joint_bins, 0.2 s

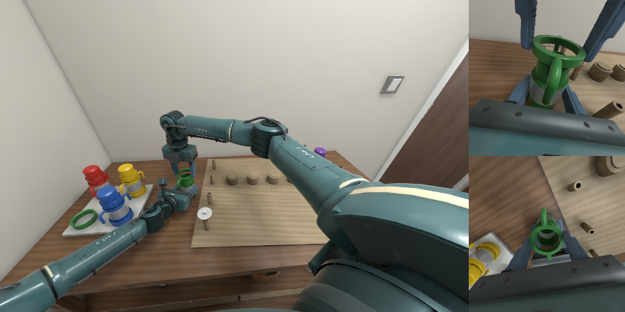R joints 87 22 -86 59 -94 90 84, 596 -159 940, 0 0 -100, -73 -68 0, 61. L joints 62 6 -93 66 -15 -15 -95, 596 -159 863, 63 -71 -31, -75 -66 -1, 57. Torso joints 387. Base. Head -35 34. Camera 102 -51 1334, 68 -47 -56, -57 -82 0

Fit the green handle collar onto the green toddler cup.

128 128 128 128 128 128 128 118 128 128 128 128 128 128 128 110 128 128 128 128 128 128
